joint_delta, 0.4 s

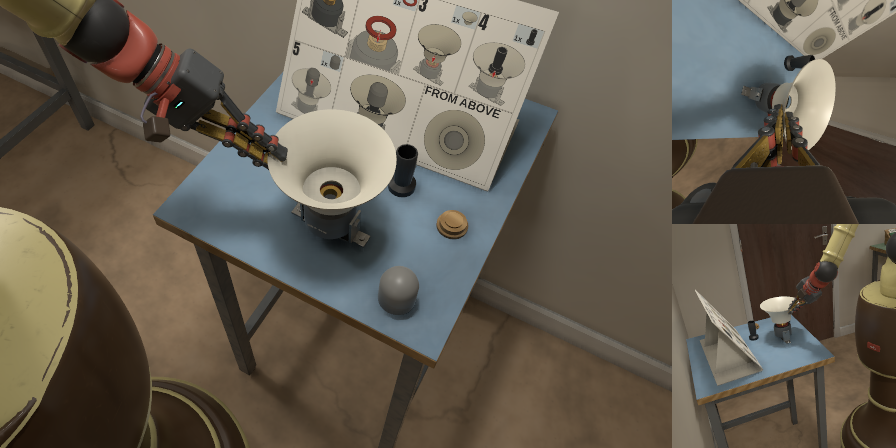R joints 21 -30 80 99 -81 40 43, 357 -314 171, 5 -70 -71, 7 -71 70, 2. Torso joints 267. Camera -170 -491 795, 56 9 -83, 17 -99 1

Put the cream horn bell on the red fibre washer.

R490508509491497513509498
